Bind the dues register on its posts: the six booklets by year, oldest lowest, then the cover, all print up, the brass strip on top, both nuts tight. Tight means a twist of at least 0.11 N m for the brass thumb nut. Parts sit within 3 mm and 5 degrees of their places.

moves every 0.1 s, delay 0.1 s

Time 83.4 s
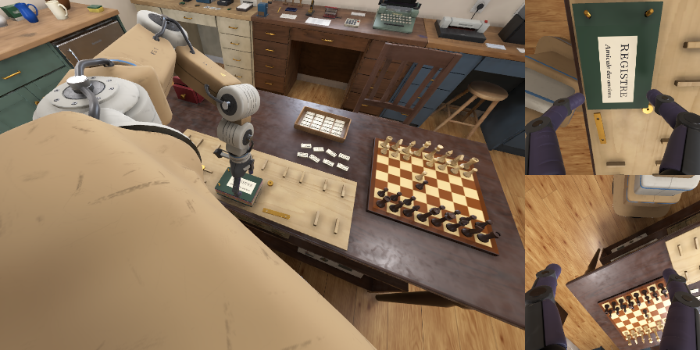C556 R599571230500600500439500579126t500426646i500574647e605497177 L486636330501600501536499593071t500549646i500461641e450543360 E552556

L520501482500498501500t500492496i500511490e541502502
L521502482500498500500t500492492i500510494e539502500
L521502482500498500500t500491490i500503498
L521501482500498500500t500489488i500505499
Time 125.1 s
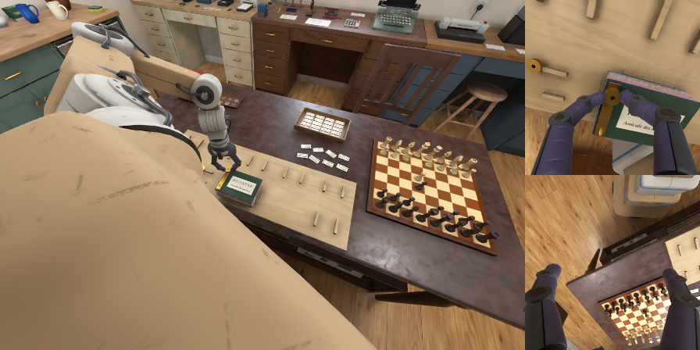C556 R601571233500600500439500579126t500426646i500574647e608496180 L469640353501600500598499482016t500517646i500484646e422542352 E552556

L499498499500564500500t500498499i500503499
L500498499500560500500t500501500i500499500
L500498499500539500500t500503500i500497500
L500498499500517500500t500504500i500496500
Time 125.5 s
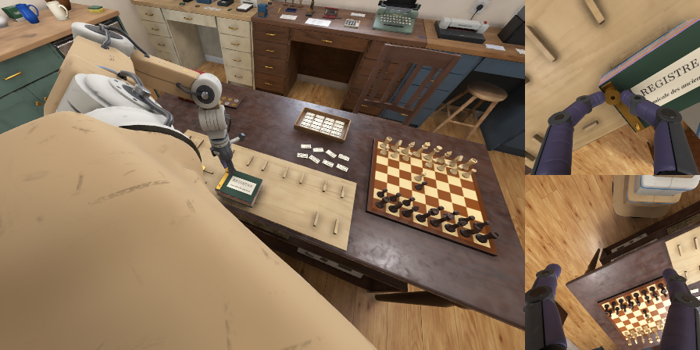C556 R601571233500600500439500579126t500426646i500574647e608496180 L469640353501600499543499410019t500518646i500483647e423542352 E552556

hold
L500499499
L500499499500496500500
L499498499500476500500i500499500
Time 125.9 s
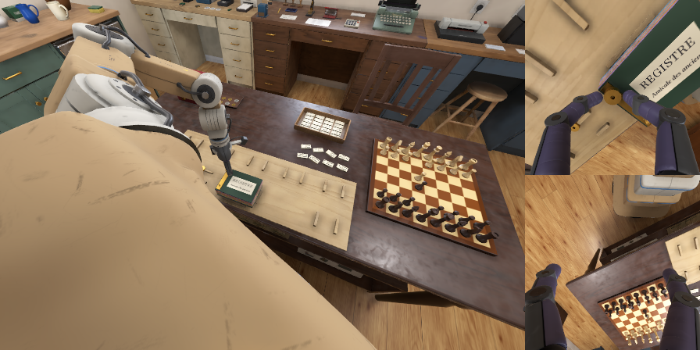C556 R598572232500600500438500579126t500426646i500574647e606498179 L466641352500600499538499407026t500522646i500480647e419544351 E552556

L499497499500455500500
L500497499500443500500
L500497499501441500500
L500498498501441500500
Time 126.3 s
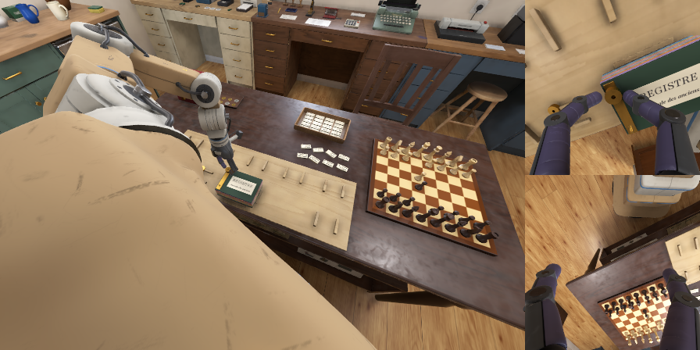C556 R598572232500600500438500579126t500426646i500574647e606498179 L466641352501600499584499446026t500522646i500479647e419543351 E552556

L499498498500440500500
L500499498500439500500
L500499498500440500500
L500499498500440500500
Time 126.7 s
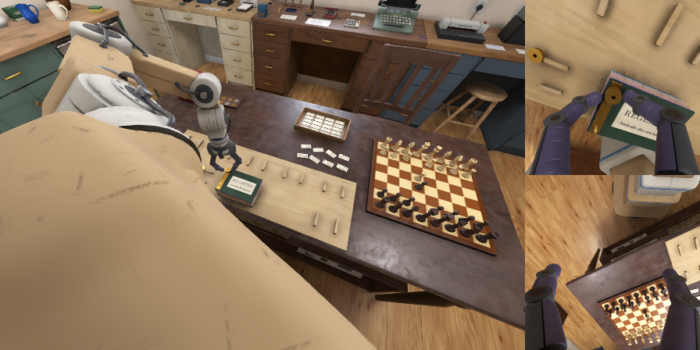C556 R598572232500600500438500579126t500426646i500574647e606498179 L465641352501600500599499517026t500522646i500479647e419543351 E552556

L500498499500441500500
L500498499500440500500
L500499498500439500500
L500500498500441500500
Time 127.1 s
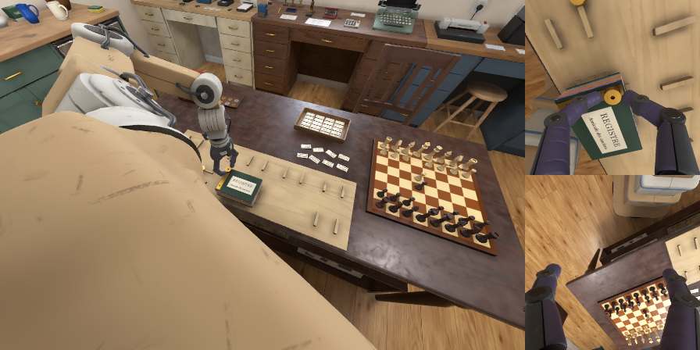C556 R598572232500600500438500579126t500426646i500574647e606498179 L466641352500600501544499590026t500522646i500479647e419544351 E552556

L501500499500440500500t500495500i500505500
L501499500500440500500
L500499499500447500500t500494500i500505500
L499499498500487501500t500498499i500502499
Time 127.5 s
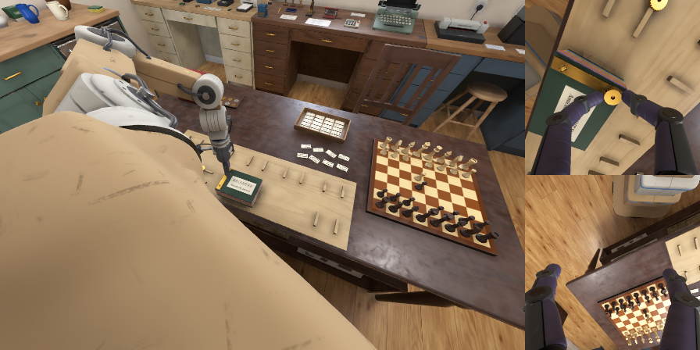C556 R598572232500600500438500579126t500426646i500574647e606498179 L466641352500600501471499596020t500519646i500482647e420545351 E552556

L499499498500530501500t500495498i500506498
L499498498500555500500t500492497i500510496
L499498499500560500500t500491496i500512495
L499498499500559500500t500490497i500512496
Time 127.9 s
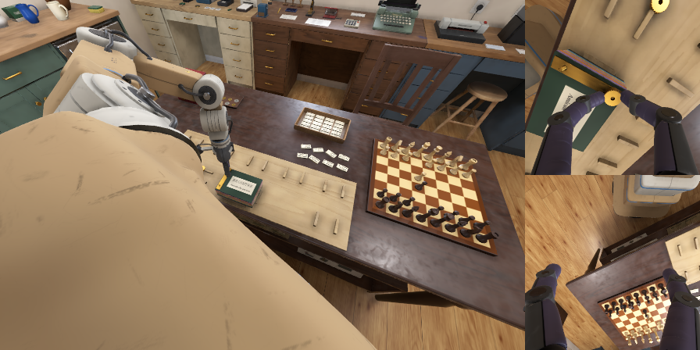C556 R601571233500600500439500579126t500426646i500574647e608496180 L469640353499600501491499600017t500517646i500484646e423544352 E552556

L499498499500560500500
L499498499500560500500t500491497
L499498499500560500500
L499498499500561499500
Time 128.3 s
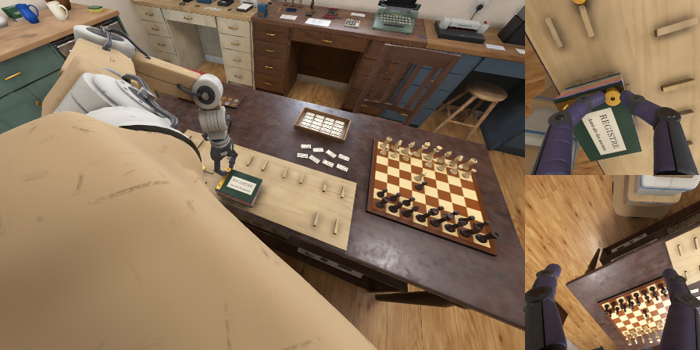C556 R601571233500600500439500579126t500426646i500574647e608496180 L469640353500600501575500566016t500517646i500484646e423543352 E552556

L499498499500560499500
L499498499500560500500
L500498499501559500500
L500498499500559500500
